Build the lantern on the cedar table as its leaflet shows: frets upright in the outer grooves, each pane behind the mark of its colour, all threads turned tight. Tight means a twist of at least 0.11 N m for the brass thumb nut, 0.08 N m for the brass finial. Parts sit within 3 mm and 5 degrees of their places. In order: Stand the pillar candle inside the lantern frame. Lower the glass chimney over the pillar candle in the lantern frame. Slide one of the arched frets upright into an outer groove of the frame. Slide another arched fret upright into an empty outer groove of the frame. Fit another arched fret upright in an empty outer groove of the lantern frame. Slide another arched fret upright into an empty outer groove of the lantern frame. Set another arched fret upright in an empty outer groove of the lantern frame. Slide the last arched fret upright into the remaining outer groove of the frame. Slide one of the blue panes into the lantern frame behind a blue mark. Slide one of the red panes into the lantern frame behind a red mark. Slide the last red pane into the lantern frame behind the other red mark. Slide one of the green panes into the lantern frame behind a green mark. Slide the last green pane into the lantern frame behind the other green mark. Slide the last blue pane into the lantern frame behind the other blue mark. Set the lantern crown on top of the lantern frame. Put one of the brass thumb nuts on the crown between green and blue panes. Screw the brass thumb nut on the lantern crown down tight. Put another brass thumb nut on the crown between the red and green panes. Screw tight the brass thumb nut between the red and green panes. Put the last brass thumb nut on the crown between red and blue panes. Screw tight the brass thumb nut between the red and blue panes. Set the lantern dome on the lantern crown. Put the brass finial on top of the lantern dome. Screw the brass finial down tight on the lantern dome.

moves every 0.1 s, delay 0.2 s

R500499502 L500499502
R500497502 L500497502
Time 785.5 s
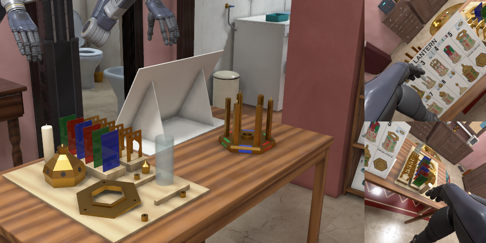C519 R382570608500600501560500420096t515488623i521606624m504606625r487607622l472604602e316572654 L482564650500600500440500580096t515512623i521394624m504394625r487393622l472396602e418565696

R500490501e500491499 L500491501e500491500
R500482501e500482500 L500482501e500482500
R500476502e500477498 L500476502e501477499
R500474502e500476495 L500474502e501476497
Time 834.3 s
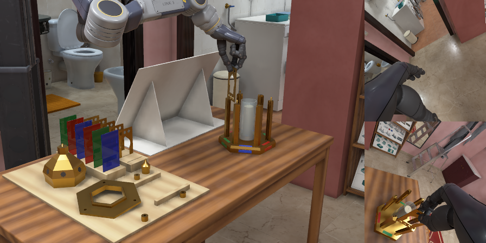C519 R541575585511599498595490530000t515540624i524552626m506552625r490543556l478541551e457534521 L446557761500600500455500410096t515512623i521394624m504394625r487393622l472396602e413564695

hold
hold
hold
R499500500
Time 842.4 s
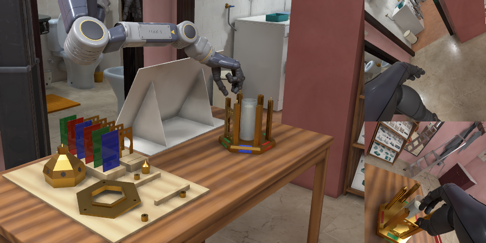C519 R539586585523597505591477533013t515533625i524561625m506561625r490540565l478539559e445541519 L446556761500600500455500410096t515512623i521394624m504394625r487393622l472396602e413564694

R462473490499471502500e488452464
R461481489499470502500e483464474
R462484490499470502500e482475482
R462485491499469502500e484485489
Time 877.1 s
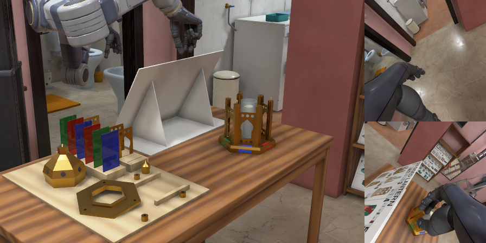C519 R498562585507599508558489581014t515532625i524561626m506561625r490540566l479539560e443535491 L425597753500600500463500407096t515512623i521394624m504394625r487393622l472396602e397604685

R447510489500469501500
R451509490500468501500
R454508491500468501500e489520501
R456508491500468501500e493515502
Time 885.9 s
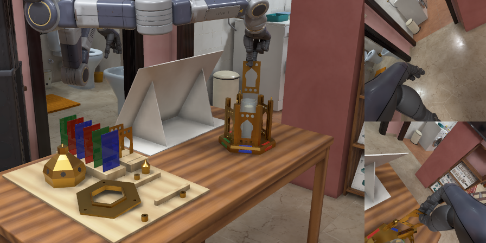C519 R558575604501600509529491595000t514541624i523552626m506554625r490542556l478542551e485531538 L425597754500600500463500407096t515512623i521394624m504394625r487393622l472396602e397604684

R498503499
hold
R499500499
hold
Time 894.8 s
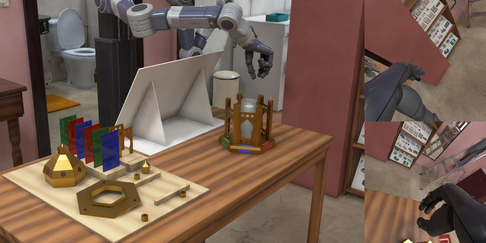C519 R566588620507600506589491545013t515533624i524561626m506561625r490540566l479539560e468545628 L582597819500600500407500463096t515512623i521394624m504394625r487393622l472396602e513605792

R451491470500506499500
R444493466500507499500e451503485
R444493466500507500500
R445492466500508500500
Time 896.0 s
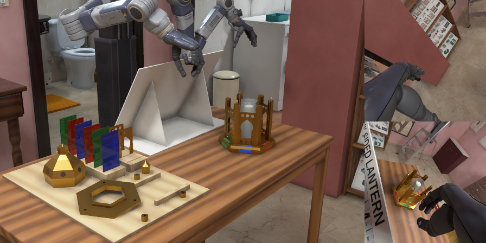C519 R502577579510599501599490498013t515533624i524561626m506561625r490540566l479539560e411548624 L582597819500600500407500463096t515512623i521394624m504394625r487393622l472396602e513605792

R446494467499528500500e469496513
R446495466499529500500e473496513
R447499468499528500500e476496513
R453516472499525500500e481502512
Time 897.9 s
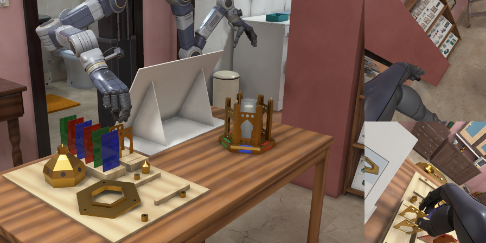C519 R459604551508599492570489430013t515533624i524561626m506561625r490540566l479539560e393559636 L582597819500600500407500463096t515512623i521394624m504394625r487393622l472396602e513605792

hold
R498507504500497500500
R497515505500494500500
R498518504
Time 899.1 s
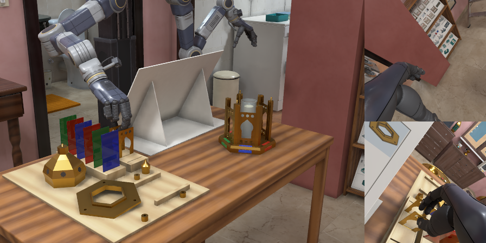C519 R459611552509599492574488434013t515532624i524561626m506560625r490540566l479539560e394564638 L582597819500600500407500463096t515512623i521394624m504394625r487393622l472396602e513605792

R501502500
R501502499501500501500m500503501
hold
R500503500
Rm500504502
Rt500501500m500505502
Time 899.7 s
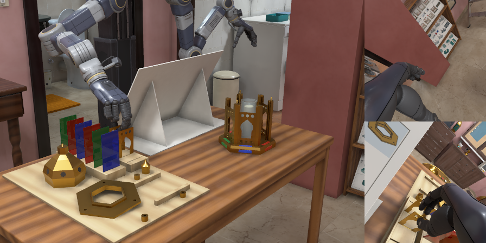C519 R459611552508599492574489434013t515532624i524561626m506560625r490540566l479539560e394563638 L582597819500600500407500463096t515512623i521394624m504394625r487393622l472396602e513605792

hold
R501504499m500505502
hold
R501504499501501500500t500502500m500506502
hold
Rm500507502
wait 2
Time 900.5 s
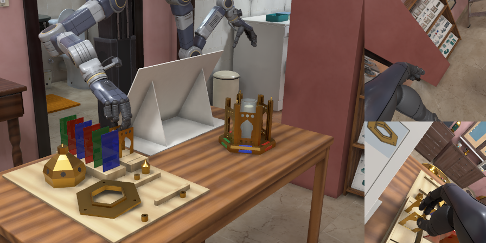C519 R459611552509599492574488433013t515532624i524561626m507560624r490540566l479539560e394564638 L582597819500600500407500463096t515512623i521394624m504394625r487393622l472396602e513605792

R501505499501500501500t500502499m501508502
R501506499
hold
Rm500508503
Rm500508503
Rm500509504
R501504498
R501497498t499502500
R501489499e498489495
R498484503
R494483507t500503499m500503500
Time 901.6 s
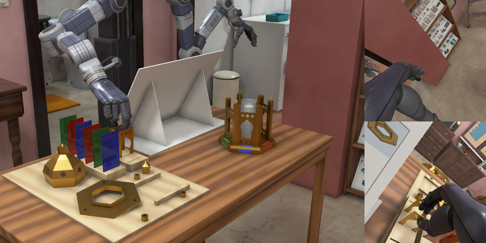C519 R459610552508599492574489433016t515532625i524561626m507564627r490540566l479539560e394562637 L582597819500600500407500462096t515512623i521394624m504394625r487393622l472396602e513605792

R494489507m500495498
Rt501499500m500493497
R499498501
hold
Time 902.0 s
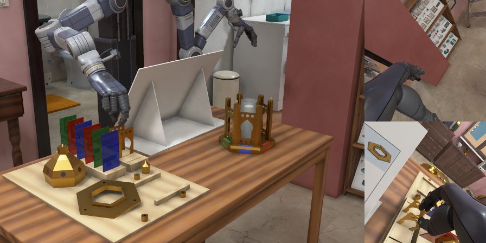C519 R457605554508599493574489433014t515534624i524561626m507566627r490540566l479539560e391560638 L582597819500600500407500462096t515512623i521394624m504394625r487393622l472396602e513605792

R500501500
R499507501500499500500
R498513502
R498514502
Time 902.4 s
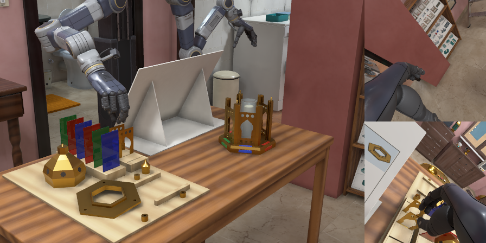C519 R457606553508599493574490434013t515533624i524561626m507562625r490540566l479539560e392561638 L582597819500600500407500463096t515512623i521394624m504394625r487393622l472396602e513605792

R499512502
R500507501
hold
hold
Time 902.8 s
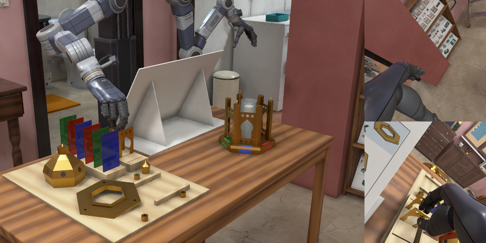C519 R457611554508599493574490434013t515533624i524561626m507562625r490540566l479539560e392564639 L582597819500600500407500463096t515512623i521394624m504394625r487393622l472396602e513605792

hold
Rt500504500i500494500m500495500
hold
Rt500504500i500493500m500495500
Rt500504500i500493499m500495500
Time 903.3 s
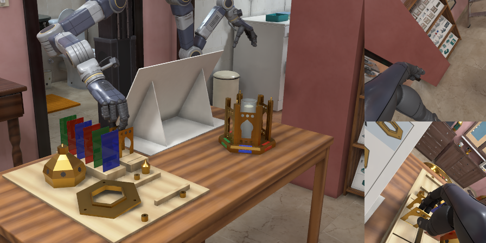C519 R457612554508599493574490434007t515536624i524557626m507558625r490540566l479539560e392564639 L582597819500600500407500463096t515512623i521394624m504394625r487393622l472396602e513605792

Rt500504500m500495500
Rt500504500m500495500
R500494501t500503499i499498499m499499499
R500485501t501509496i498495498m499497497r500501498l500501498
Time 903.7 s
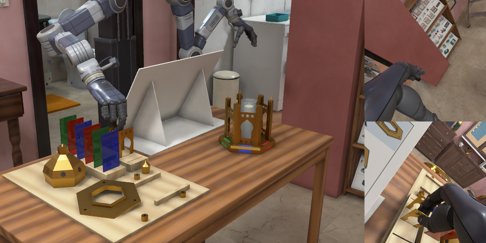C519 R457612554508599493574490434000t515538625i524552626m507553626r490540566l479539560e392564639 L582597819500600500407500463096t515512623i521394624m504394625r487393622l472396602e513605792

R499469501t501516494i498492497m499494496r500500497l501500497e494484496
R499452501t502516494l501500497e493475493
R503440502i498491496r500500497l501500497e495470491
R509436503m500493497r500500497e499467489
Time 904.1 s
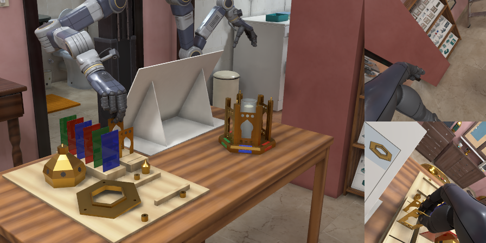C519 R457599553508599493574490434000t515540624i524551625m506553625r490540563l479539557e390557637 L582597819500600500407500463096t515512623i521394624m504394625r487393622l472396602e513605792

R523445506r500500497l500500498e505468487
R541460511i497492497r500500497l500500498
R556474515
R562482515r500501497l500501498
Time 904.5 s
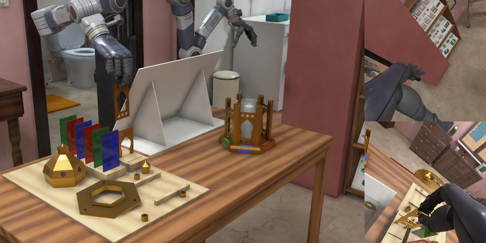C519 R467577556508599493574490434000t515540624i524551625m507552625r491540560l479539554e392545632 L581597819500600500407500462096t515512623i521394624m504394625r487393622l472396602e513605792

R563487516e533485481
R563488517e536482482
R562488517r499501499l500501499
R562488516
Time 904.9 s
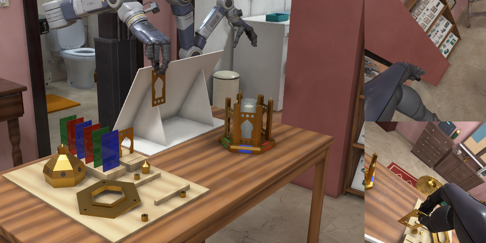C519 R494570562508600494574490434000t515540624i523551625m507552625r491541557l479540552e406538624 L582597819500600500407500463096t515512623i521394624m504394625r487393622l472396602e513605792

R563488516500500500500
R563489517r500501499l500501499e553485492
R563489517e556485496
R562489516499500500500e558488501
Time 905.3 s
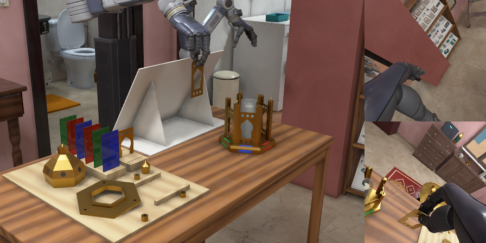C519 R522566569507600494575491434000t515540624i523551625m507552625r490541557l478541552e427532619 L582597819500600500407500462096t515512623i521394624m504394625r487393622l472396602e513605792

R562490516e562489506
R563490517e563490513
R560497516500499500500e563494519
R555509515
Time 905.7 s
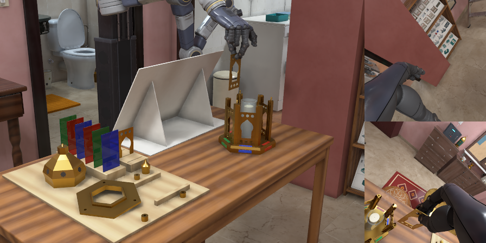C519 R550562576507600494575491434000t515540624i523551625m507552625r490542556l478542551e453527622 L582597819500600500407500463096t515512623i521394624m504394625r487393622l472396602e513605792

R541519511499500500500
R520526505
R503522500
R497511499
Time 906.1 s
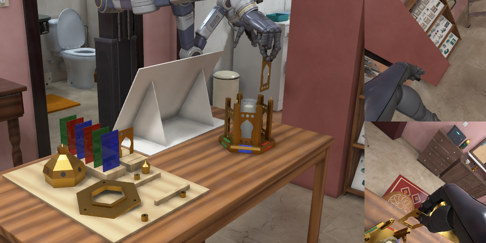C519 R568569581506600494575492435000t515540624i523551625m507552625r490542556l478542551e472529630 L582597819500600500407500463096t515512623i521394624m504394625r487393622l472396602e513605792

hold
hold
hold
hold
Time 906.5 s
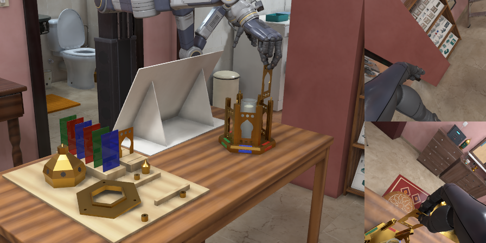C519 R568572580506600494575491434000t515540624i523551625m507552625r490542556l478542551e472531629 L582597819500600500407500462096t515512623i521394624m504394625r487393622l472396602e513605792

hold
R497500500
hold
hold
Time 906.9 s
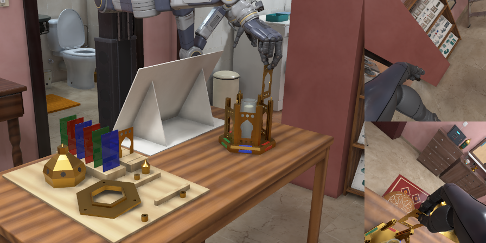C519 R568572580506600494575491435000t515540624i523551625m507552625r490542556l478542551e472531629 L582597819500600500407500463096t515512623i521394624m504394625r487393622l472396602e513605792

hold
R500501501500502499500
R500504501500504498500
R500506501500504498500
R499506500
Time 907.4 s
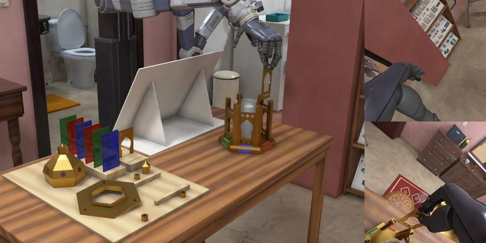C519 R568573580507600494574491433000t515540624i523551625m507552625r490542556l478542551e471531629 L582597819500600500407500463096t515512623i521394624m504394625r487393622l472396602e513605792

hold
hold
R498499501
hold
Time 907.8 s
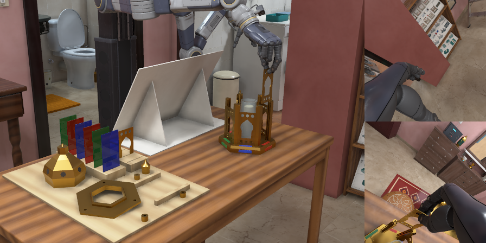C519 R568575580508599493572490431000t515540624i523551625m507552625r490542556l478542551e471532629 L582597819500600500407500463096t515512623i521394624m504394625r487393622l472396602e513605792

hold
hold
R499500501
Rt501515494m499494497r500501500
R499501501
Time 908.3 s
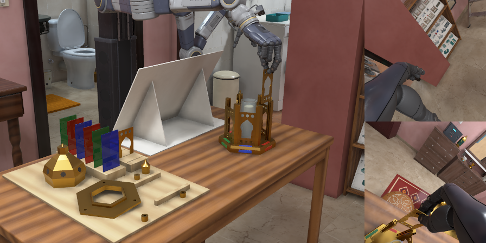C519 R568575580508599493572490431000t515540624i523551625m507552625r490542556l478542551e471533629 L582597819500600500407500463096t515512623i521394624m504394625r487393622l472396602e513605792

R498502500
R498503500
hold
R499500501
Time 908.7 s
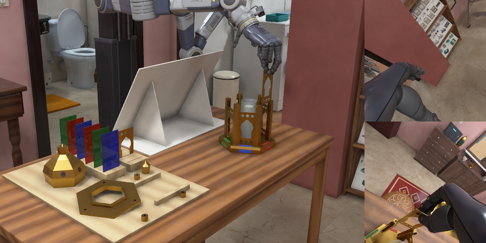C519 R568576580508599493572490431000t515540624i523551625m507552625r490543556l478542551e471533629 L582597819500600500407500463096t515512623i521394624m504394625r487393622l472396602e513605792

hold
hold
R499513501
R499527501
R499539501e502517502
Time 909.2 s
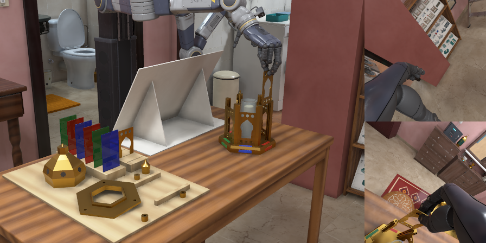C519 R568578580508599493572490431000t515540624i523551625m507552625r490543556l478542551e471534629 L582597819500600500407500463096t515512623i521394624m504394625r487393622l472396602e513605792

R499545501e503520504
R498547501e504522505
R498544501
R499533502
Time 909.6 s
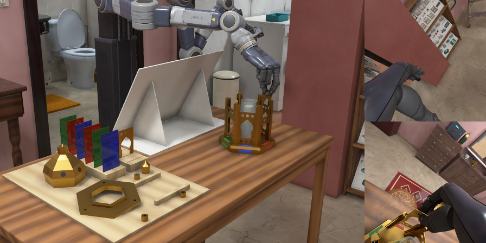C519 R568597580508599493572490431000t515540624i523551625m507552625r490543556l478542551e472543630 L582597819500600500407500463096t515512623i521394624m504394625r487393622l472396602e513605791

R499521502
R499509502
hold
hold
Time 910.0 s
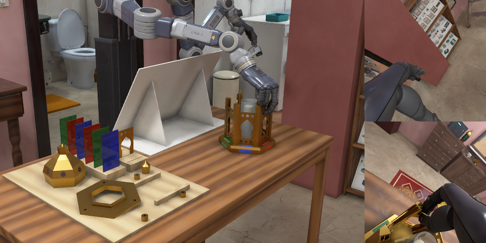C519 R568608580508599493572490431000t515540624i523551625m507552625r490543556l478542551e473548632 L582597819500600500407500463096t515512623i521394624m504394625r487393622l472396602e513605792

Rt501511496i499494498m499495498
Rt500504499i500498499m500498499
Rt500499500i500501500m500501500
Rt500498500i500502500m500502500
Rt500497500i500503500m500503500
Rt500496500i500504500m500504500
Rt500495500i500508500m500506500r500499502l501498502
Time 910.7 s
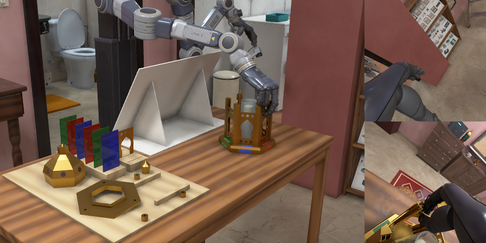C519 R568608580508599493572490431001t514538624i524554626m507555625r490543556l478542551e473548632 L582597819500600500407500463096t515512623i521394624m504394625r487393622l472396602e513605792

Ri500506500r500498506l500499503
Rr500499504l501498506
Rt501499500r500499503l500499504
Rt501499501r500500502
